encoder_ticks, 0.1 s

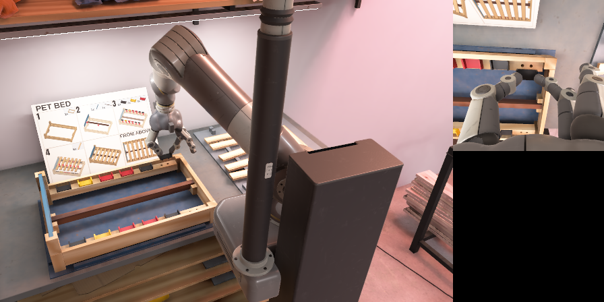R joints -54 46 -48 99 29 55 57, 626 188 129, 12 1 -99, 9 -100 0, 23, tips 0 -25 176, 30 105 172, 0 22 178, -30 95 176. Torso joints 837. Base. Camera -590 444 919, 78 -32 -54, -36 -93 3
1438,2571,1506,3178,2382,2676,2698,23,0,-25,176,30,105,172,0,22,178,-30,95,176,837,0,0,2048

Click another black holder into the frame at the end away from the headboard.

1440,2574,1510,3180,2396,2667,2693,8,0,-22,175,30,107,171,0,18,177,-30,100,173,836,0,0,2048
